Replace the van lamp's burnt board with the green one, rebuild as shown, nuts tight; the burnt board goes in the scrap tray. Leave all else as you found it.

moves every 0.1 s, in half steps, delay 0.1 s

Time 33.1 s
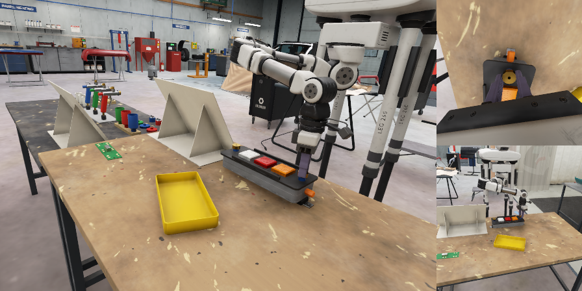C520 R564580414500600500474500404027e522503493

R500498500500380500500
R500498500500382502500
R500498500500382502500
R500498500500380500500
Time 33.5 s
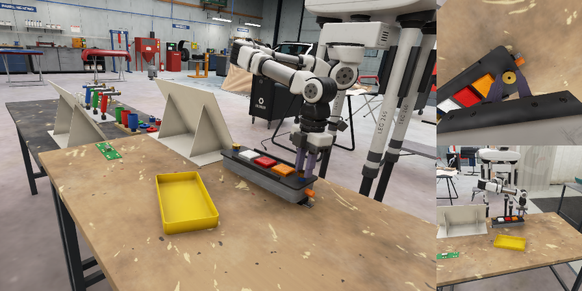C520 R564580414500600500557500418027e522504493

R500498500500380500500
R500498500500380500500
R500498500500400500500
R500498500500444502500
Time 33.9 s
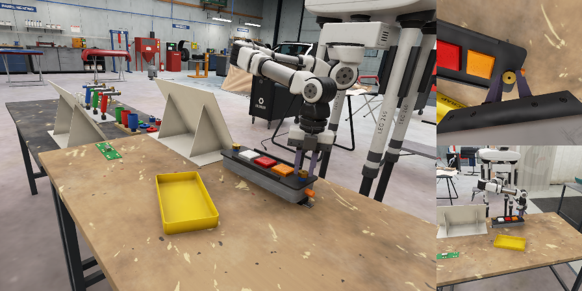C520 R564580414500600500599500486027e522505493

hold
hold
R500498500500500500510
R500498500500500500509
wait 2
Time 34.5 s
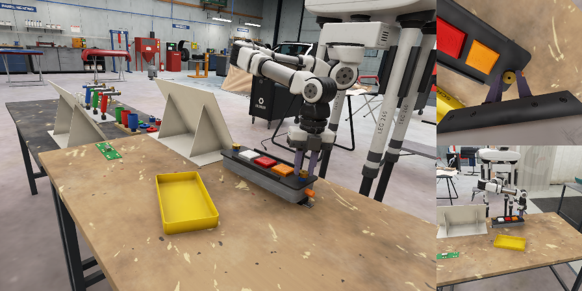C520 R564580414500600500600500494027e522505493

hold
hold
R500502500500504500500
R500502500500540500500
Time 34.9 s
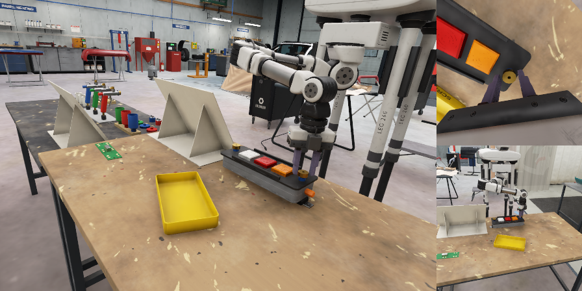C520 R564580414500600500600500494036e522505493

R500500500500584500500e500504498
R498500502500610500500
R500500500500618500500
R500500500500620500500
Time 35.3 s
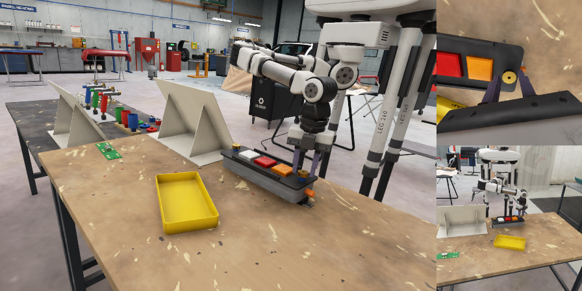C520 R564580415500600500578500437036e522505493

R500500500500620498500
R500500500498620498500
R500500500500618500500
R500500500500618500500
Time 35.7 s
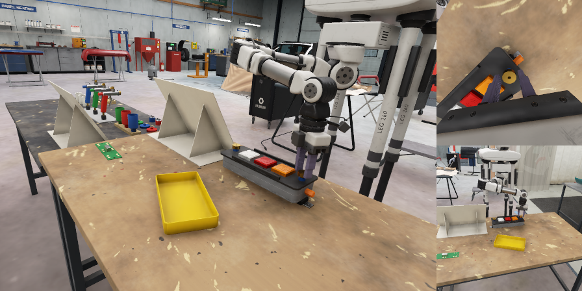C520 R564580414500600500502500400036e522503493

R500500500500620500500
R500500500500620500500
R500500500500618500500e500498500
R500500500498618500500
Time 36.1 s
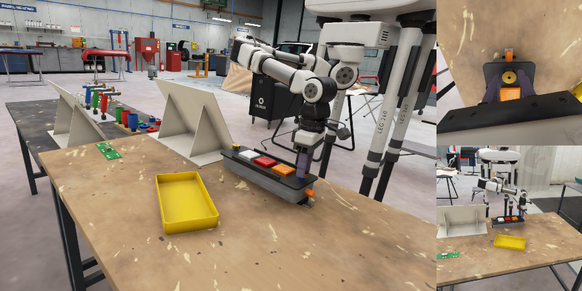C520 R564580414500600500424500434036e523502493

R500500500498618500500
R500500500500620500500
R500500500500620500500
R500500500500618500500
